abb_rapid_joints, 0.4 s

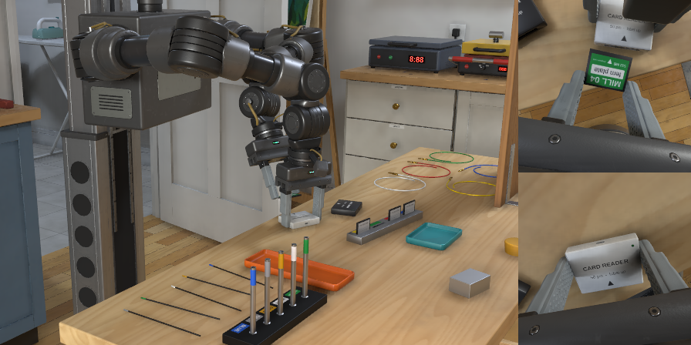R joints 100 28 -116 89 -69 11 4, 565 -249 816, -3 2 -100, -56 -83 0, 69. L joints 91 -17 -97 83 -71 -26 149, 499 -184 847, 41 -27 -87, -61 -79 -5, 42. Torso joints 644. Camera 1054 -1578 1301, -39 88 -26, 91 41 1
T_ROB_R: MoveAbsJ [100.0,28.0,-115.6,88.5,-69.3,11.3,4.0], vmax, fine, tool0;
T_ROB_R: g_MoveTo 69.0;
T_ROB_L: MoveAbsJ [90.7,-16.9,-96.5,83.1,-71.1,-25.5,148.7], vmax, fine, tool0;
T_ROB_L: g_MoveTo 42.3;
Set_torso [644.2];

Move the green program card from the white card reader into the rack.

T_ROB_R: MoveAbsJ [103.2,29.1,-114.6,89.8,-71.9,13.6,3.8], vmax, fine, tool0;
T_ROB_R: g_MoveTo 82.0;
T_ROB_L: MoveAbsJ [95.5,-13.4,-98.4,87.3,-69.3,-25.0,133.8], vmax, fine, tool0;
T_ROB_L: g_MoveTo 28.1;
